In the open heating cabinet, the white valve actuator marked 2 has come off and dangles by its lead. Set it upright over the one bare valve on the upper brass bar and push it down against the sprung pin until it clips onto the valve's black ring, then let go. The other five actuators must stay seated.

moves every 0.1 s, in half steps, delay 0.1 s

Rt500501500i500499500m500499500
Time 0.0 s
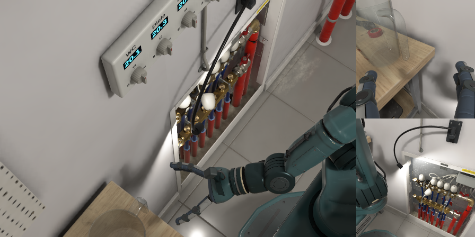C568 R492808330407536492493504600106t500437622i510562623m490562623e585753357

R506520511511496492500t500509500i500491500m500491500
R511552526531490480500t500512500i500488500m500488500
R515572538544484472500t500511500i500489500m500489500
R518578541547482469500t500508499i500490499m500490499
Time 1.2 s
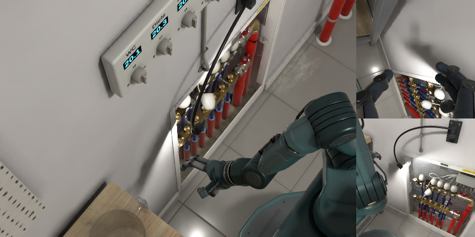C568 R501850352436575517449443564062t500460623i510536623m490536623e568758352

R522580543549476481500e435548477
R522580545550478485500e426558473
R521578547553478488500e428572471
R521576549553480492500
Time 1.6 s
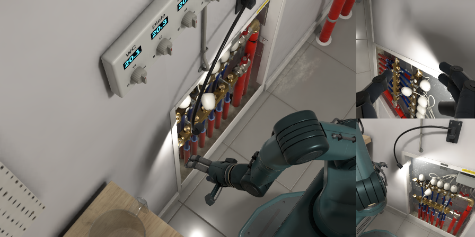C568 R505867362442573534433432530065t500460622i510539623m490539623e554768347

R524574553554482496500
R527572560555482500500
R527568570554484506500
R527564582551486511500
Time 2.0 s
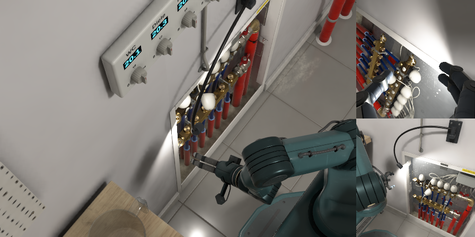C568 R510883374437557553430429492065t500460622i510539623m490539623e539790342

R529558592547488512500
R532550596541490515500
R532546598537492516500
R530544600533494514500
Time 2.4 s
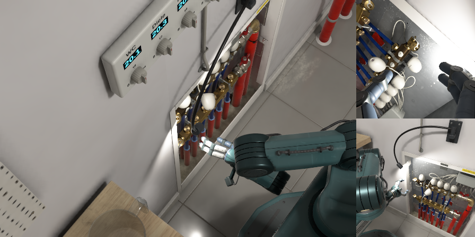C568 R515894394428531562438430463065t500460622i510539623m490539623e536820356

R529542602533494514500
R529540602531496515500
R528536597528496511500
R524532587524498510500
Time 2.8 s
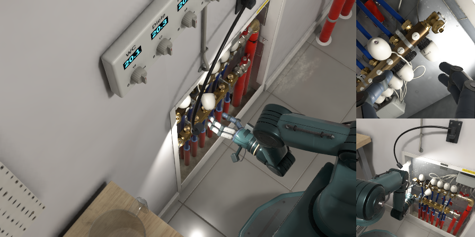C568 R521903415424508564447435445065t500460622i510539623m490539623e552840382

R515522562517498505500e579548518
R507508527508498501500e538518505
R501500506e511502502
hold
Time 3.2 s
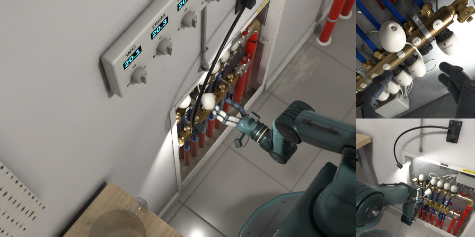C568 R524907425423499564450440438065t500460622i510539623m490539623e568850389

hold
hold
R500504500
R500518500e500520500
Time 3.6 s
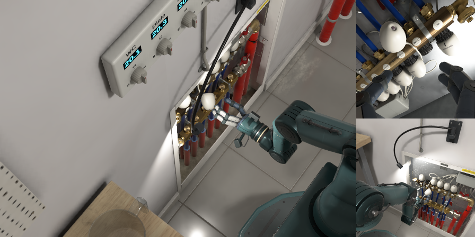C568 R524907426423499564450440438065t500460622i510539623m490539623e568850389

R500536498e500538498
R500548498e501550496
R500544500e502546498
R500534500e502538500
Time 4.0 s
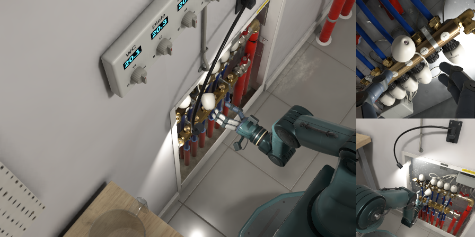C568 R524915426423499564450440438065t500460622i510539623m490539623e569857388

R500530500e500532500
R500528500e498530502
R500518498e495520507
hold
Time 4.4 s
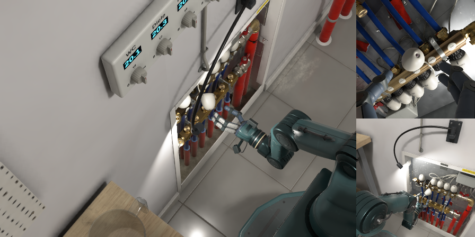C568 R523922426423499563450440438065t500460622i510539623m490539623e569864388

hold
hold
hold
R480502522501500504500t500501500i500498500m500498500
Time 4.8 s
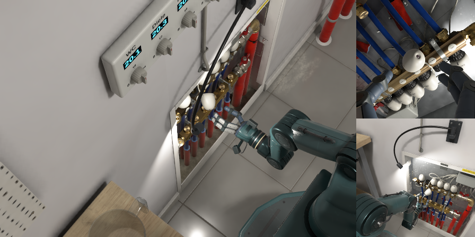C568 R523922426423499563450440438065t500460622i510539623m490539623e568865389

R457504544499500506500t500508500i500495500m500495500
R453502545t500509500
R463500531t500503500i500495500m500495500
R479500516500498500500t500504500i500495500m500495500
